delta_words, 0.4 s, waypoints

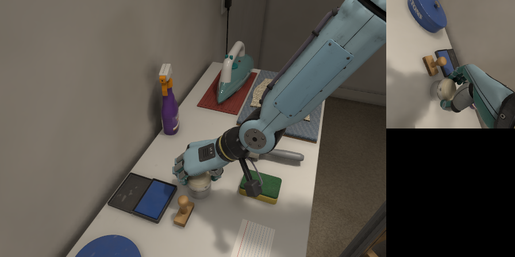R -1 553 454, -5 94 34, -100 -2 -7, 58, tips 15 10 124, 21 83 125, 4 83 125, -12 83 122, -27 83 111. Camera 608, -2 65 76, 100 3 0

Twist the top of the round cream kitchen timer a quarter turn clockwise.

R down 2 away 1 tipaway 0 close 17t502526496i499486499m500494499r500494500l499496498
